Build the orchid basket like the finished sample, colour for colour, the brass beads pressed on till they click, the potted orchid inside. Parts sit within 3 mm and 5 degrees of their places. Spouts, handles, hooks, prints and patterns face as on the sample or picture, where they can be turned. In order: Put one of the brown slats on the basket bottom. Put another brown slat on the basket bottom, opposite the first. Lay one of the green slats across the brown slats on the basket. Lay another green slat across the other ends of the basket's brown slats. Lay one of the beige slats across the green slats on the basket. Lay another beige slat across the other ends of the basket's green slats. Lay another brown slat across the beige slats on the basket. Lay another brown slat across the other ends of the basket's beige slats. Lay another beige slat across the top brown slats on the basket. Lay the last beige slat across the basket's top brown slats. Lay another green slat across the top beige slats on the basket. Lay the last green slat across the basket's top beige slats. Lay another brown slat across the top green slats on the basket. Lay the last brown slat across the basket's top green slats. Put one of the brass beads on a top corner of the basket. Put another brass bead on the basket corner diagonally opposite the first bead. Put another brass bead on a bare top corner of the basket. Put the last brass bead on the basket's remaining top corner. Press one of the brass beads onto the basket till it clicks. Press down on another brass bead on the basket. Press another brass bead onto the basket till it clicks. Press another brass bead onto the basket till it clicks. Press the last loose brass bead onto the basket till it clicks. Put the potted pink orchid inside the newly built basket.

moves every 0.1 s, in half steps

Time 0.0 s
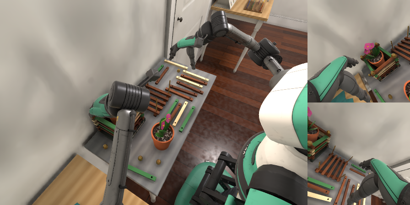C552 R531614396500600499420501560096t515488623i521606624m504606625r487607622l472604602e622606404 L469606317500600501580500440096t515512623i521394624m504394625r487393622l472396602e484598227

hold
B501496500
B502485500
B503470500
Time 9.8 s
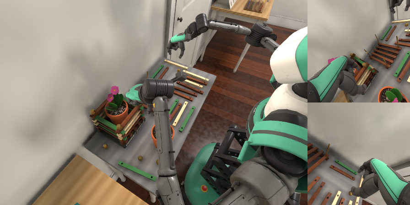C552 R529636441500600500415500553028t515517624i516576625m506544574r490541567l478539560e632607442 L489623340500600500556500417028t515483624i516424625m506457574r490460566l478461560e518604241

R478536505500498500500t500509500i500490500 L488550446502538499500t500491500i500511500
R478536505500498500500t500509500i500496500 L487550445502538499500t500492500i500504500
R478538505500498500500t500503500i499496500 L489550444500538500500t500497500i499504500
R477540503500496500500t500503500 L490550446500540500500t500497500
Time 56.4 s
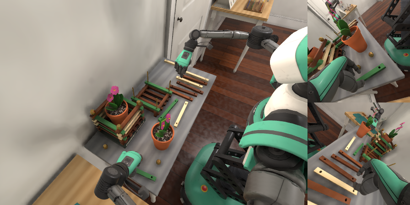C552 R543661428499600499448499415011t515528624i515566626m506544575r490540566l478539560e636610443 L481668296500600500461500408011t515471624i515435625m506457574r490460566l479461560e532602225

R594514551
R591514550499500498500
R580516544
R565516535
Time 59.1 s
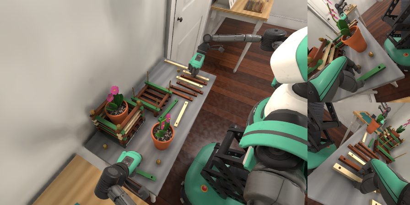C552 R567675442500600499448499415004t515532624i516559625m506544574r490540565l479539558e655613442 L481668296500600500461500408011t515471624i515435625m506457574r490460566l479461560e532602225

Ri503483493m500500497r500500497
Rm500500497r500500497l501500498
R500498500m500500497l501500498
R500488500m500500497r500500497l500500498
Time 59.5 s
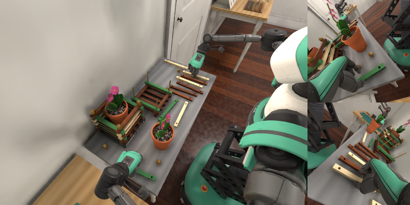C552 R567675442500600499448499415003t515533624i517558625m506544570r490540562l479539556e655613442 L481668296500600500461500408011t515471624i515435625m506457574r490460566l479461560e532602225

R499474498m500500497r500500497l500500498e501486502
R488462488500502500500
R476456475500506500500m500500497r500501498l500501498
R465454463500516500500
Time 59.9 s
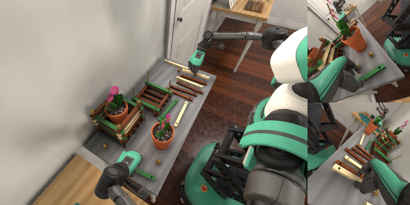C552 R565669440500600499447499415003t515533624i517558625m507544567r490540559l479539553e655611443 L481668296500600500461500408011t515471624i515435625m506457574r490460566l479461560e532602225

R457456455500526500500m500500497r500501498l500501498
R454460454500534500500
R457464455500536500500
R460468456499538503500t503519494m500501499r499502499l500501499
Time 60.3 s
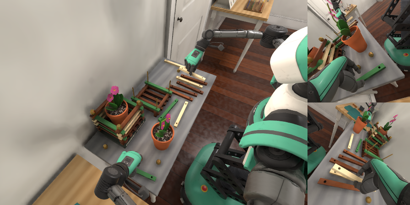C552 R556660430501600499429500430003t515533624i517558625m507544564r490541557l478541551e653609443 L481668296500600500461500408011t515471624i515435625m506457574r490460566l479461560e532602225

R460468458499538503500e490484502
R460470458500538500500e488480503
R458468457500538500500
R460468456498538501500
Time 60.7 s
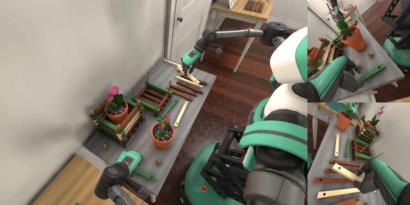C552 R548655422500600500414500449003t515533624i517559625m507545563r490542556l478542551e651605443 L481668296500600500461500408011t515471624i515435625m506457574r490460566l479461560e532603225

R460470458499538503500
R460470458501538502500
R460468456500536500500
R458468457500538500500
